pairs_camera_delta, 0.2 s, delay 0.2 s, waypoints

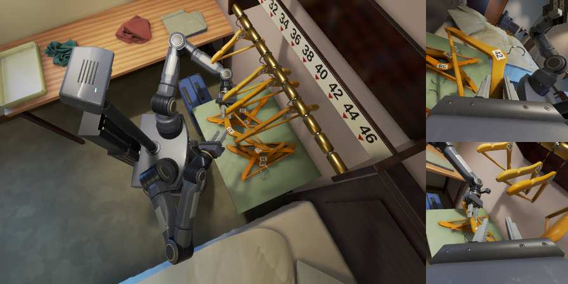R 36 -41 881, 48 -73 49, 69 -2 -72, 38. L 73 -139 1103, 1 100 1, -91 1 -41, 28. Base. Camera 1966, -4 -32 -95

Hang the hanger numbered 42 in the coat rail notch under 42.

R: position x=-3 y=+23 z=+54 rotation rx=-6.4 ry=+5.0 rz=-15.7 | L: position x=-13 y=+0 z=-22 rotation rx=-4.0 ry=+6.1 rz=+16.0 grip=-28 | base forward=+0 left=+1 turn_left=-0.1
